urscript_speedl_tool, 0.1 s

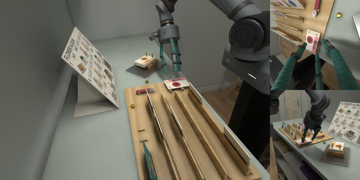R 148 392 701, 6 83 -55, -89 30 35, 64. Camera 461, -5 58 82, 100 9 0

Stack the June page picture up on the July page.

speedl(in_tool([0.037, -0.044, 0.037, -0.59, -0.55, 0.57]), a=5)
rq_move(97)
